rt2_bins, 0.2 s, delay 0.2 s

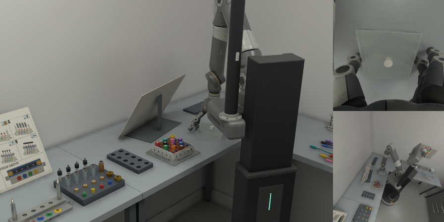R 386 47 29, 1 1 -100, 60 80 2, 135, tips 0 -81 176, 30 105 171, 0 77 178, -30 104 172. Camera -1583 871 976, 89 -26 -37, -28 -96 1

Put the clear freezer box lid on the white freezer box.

0 126 134 153 128 128 126 54 128 128 128 128 127 128 128 128 128 128 127 128
